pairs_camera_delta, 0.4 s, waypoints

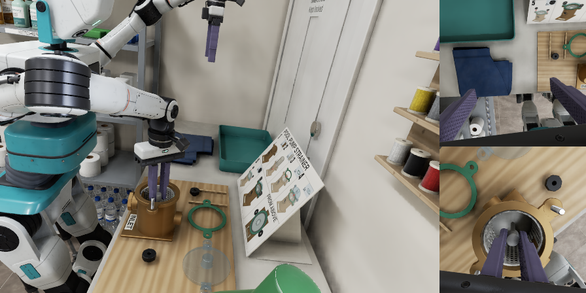R -178 140 819, -14 91 40, -76 16 -63, 20. L -37 -336 1063, -14 91 40, 12 42 -90, 128. Base. Camera 602, 14 -90 -40

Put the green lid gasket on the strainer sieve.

R: position x=+0 y=+1 z=+0 rotation rx=+0.2 ry=+0.1 rz=+0.0 grip=+20 | L: position x=+0 y=+0 z=+0 | base forward=+0 left=+0 turn_left=+0.0
